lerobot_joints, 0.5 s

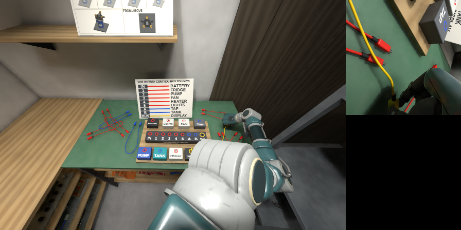R joints -39 29 69 73 72 -60 -110, 72 -716 839, -4 -58 -82, 90 34 -29, 0, tips 29 39 123, 19 60 126, 6 45 62, -10 43 56, -22 41 51. Torso joints 802. Base. Head -54 49. Camera 95 -69 1520, 39 -52 -76, -80 -59 0
{"j1.pos": -39.2, "j2.pos": 29.3, "j3.pos": 68.8, "j4.pos": 73.5, "j5.pos": 71.5, "j6.pos": -60.5, "j7.pos": -110.1, "grip.pos": 0, "thumb_x.pos": 29.0, "thumb_y.pos": 38.9, "thumb_z.pos": 122.5, "index_x.pos": 18.9, "index_y.pos": 59.7, "index_z.pos": 126.4, "middle_x.pos": 6.4, "middle_y.pos": 44.8, "middle_z.pos": 62.3, "ring_x.pos": -10.0, "ring_y.pos": 43.0, "ring_z.pos": 55.7, "little_x.pos": -22.0, "little_y.pos": 41.4, "little_z.pos": 50.7, "t1.pos": 802.0, "forward.pos": 0.0, "left.pos": 0.0, "turn_left.pos": 0.0, "pan.pos": -53.6, "tilt.pos": 49.1}

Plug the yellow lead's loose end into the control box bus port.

{"j1.pos": -37.8, "j2.pos": 29.7, "j3.pos": 68.2, "j4.pos": 69.9, "j5.pos": 72.3, "j6.pos": -58.8, "j7.pos": -114.3, "grip.pos": 0, "thumb_x.pos": 21.9, "thumb_y.pos": 58.9, "thumb_z.pos": 113.9, "index_x.pos": 19.7, "index_y.pos": 34.0, "index_z.pos": 115.0, "middle_x.pos": 6.4, "middle_y.pos": 44.9, "middle_z.pos": 62.3, "ring_x.pos": -10.0, "ring_y.pos": 43.1, "ring_z.pos": 55.4, "little_x.pos": -21.4, "little_y.pos": 41.1, "little_z.pos": 51.1, "t1.pos": 802.0, "forward.pos": -0.1, "left.pos": 0.1, "turn_left.pos": 0.0, "pan.pos": -53.5, "tilt.pos": 49.1}
